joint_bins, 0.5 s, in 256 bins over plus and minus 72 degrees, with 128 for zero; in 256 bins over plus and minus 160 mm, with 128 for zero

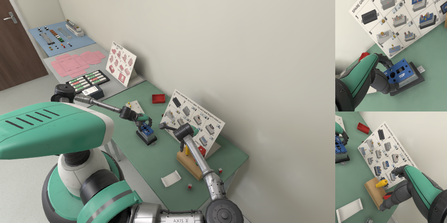R joints 102 48 -97 119 -111 61 -131, 455 -59 274, 0 0 -100, 88 48 0, 96, tips 15 -12 123, 21 106 124, 4 106 125, -13 107 122, -28 104 102. L joints 77 80 -103 123 35 -47 68, 424 282 96, 0 -2 -100, -100 -1 0, 51, tips 15 -14 124, 24 -80 125, 7 -80 125, -10 -43 56, -22 -42 51. Torso joints 369. Base. Camera 26 -442 1036, 45 55 -70, 77 -64 -1

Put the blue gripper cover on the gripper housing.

128 128 128 128 128 128 128 255 128 128 128 128 128 128 128 128 128 128 128 128 128 128 128 126 126 127 126 124 130 131 96 128 128 128 128 128 128 128 128 128 128 128 128 128 128 128 128 128 128 128
